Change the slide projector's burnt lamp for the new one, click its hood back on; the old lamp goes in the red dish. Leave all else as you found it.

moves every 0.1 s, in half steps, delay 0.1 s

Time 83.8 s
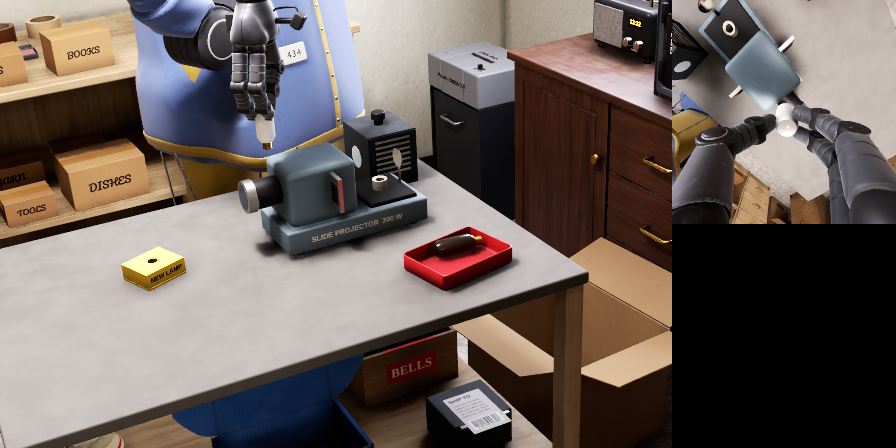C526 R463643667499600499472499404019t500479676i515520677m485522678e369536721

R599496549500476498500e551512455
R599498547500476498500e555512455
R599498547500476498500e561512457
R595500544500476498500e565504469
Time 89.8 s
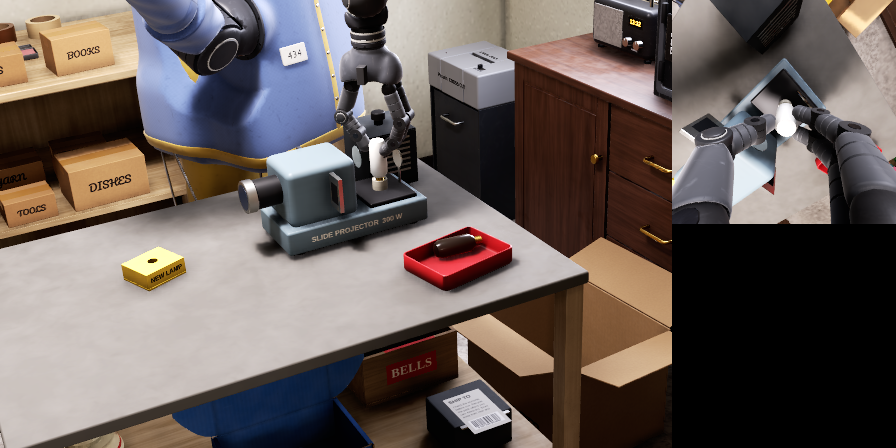C526 R503671685500600500593500463019t500479676i515520677m485522678e395561686

Rt500512495i500491497m500489496
Rt500501500i500499500m500499500
Rt500499500i500501500m500501500
Rt500498500i500503500m500503500
Rt500497499i500503499m500503499
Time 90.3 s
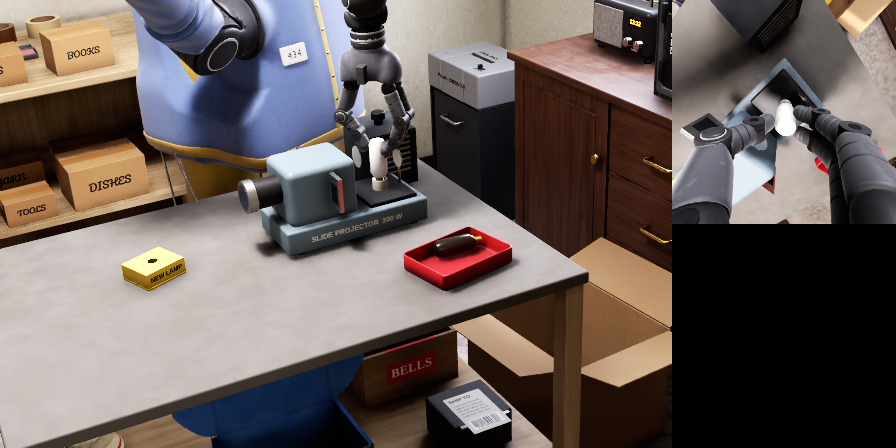C526 R503670685500600500593500463024t500476676i515522678m485524678e395561686

Rm500503500
Ri500502500m500502500
Rt500499500m500501500
R502494502500494500500
R502486500500482500500t500498500i500501500
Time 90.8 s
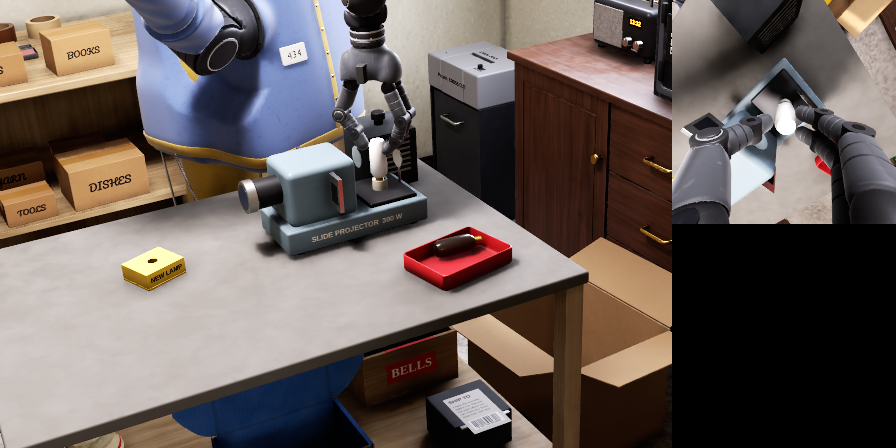C526 R503670685500600500594500465029t500474676i515524677m485526678e395561686

R502484500498466500500t500498501i500502501
R500488502498448500500t500498501
R500494502500432502500e504482513
R500498502500416502500i500501500
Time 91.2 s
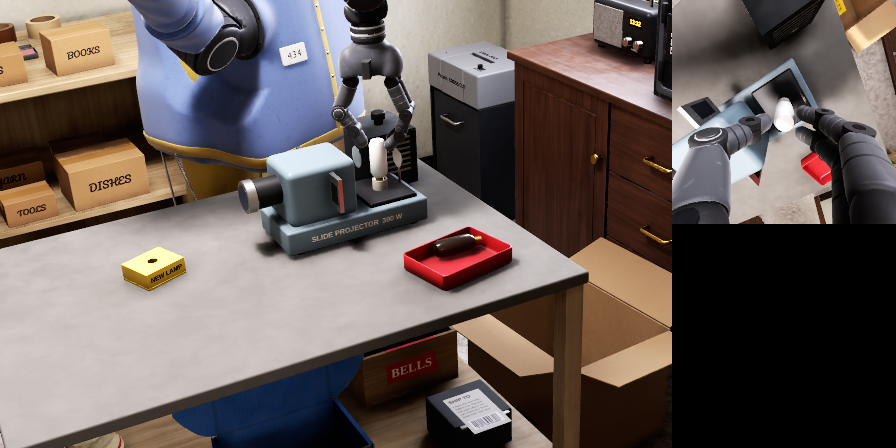C526 R503668684500600500600500494032t500472676i515526678m485526678e395557689

R502498502500406500500
R500498502498404500500m500501501
R500496502498404500500
R500496502500404500500
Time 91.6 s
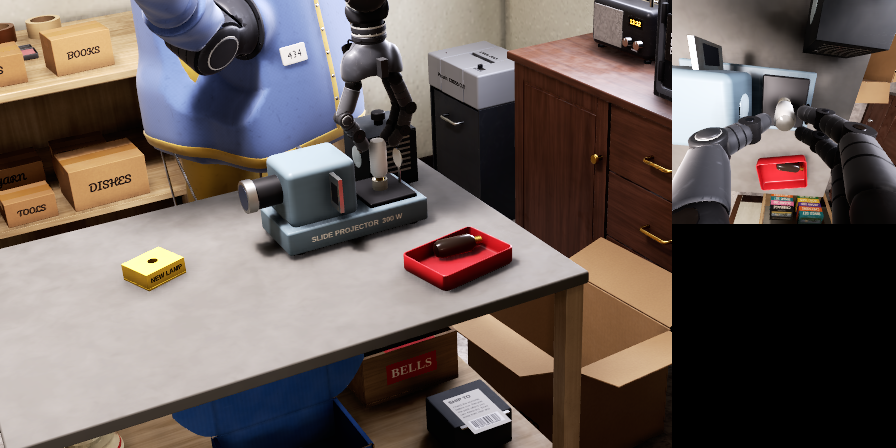C526 R503668684500600500573500568033t500472677i515527678m485527678e396553693

R502496502500404500500
R502498502498404500500e505490507
R502498502498402500500
R500498502498402500500
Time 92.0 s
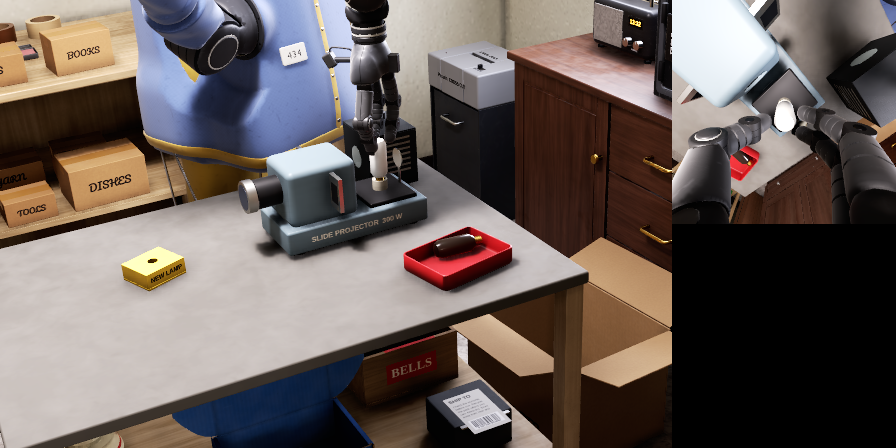C526 R503668684500600500518500598033t500472677i515527678m485527678e397549696

R500496502500404500500e504490511
R501496504500404500500
R501498504498404500500
R501496504498404500500e508486512
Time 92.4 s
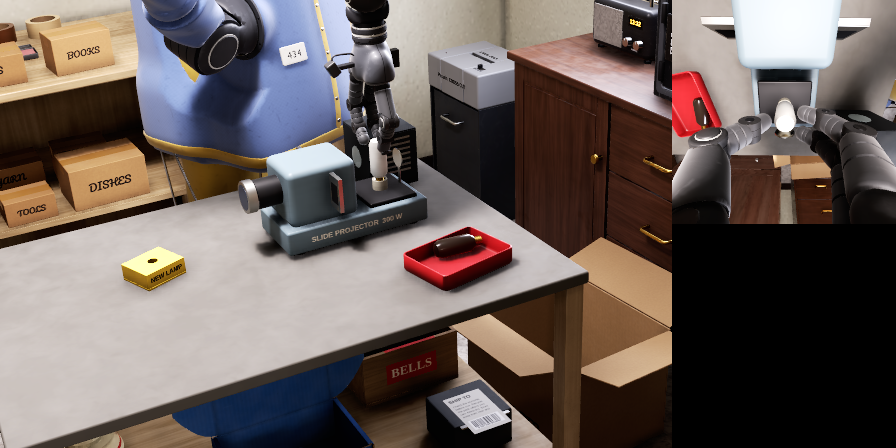C526 R504668684500600501447499585033t500472677i515527678m485527678e398545699

R501496504498404500500
R502496502498404500500
R499496504498402500500
R499496504500402500500e506488513
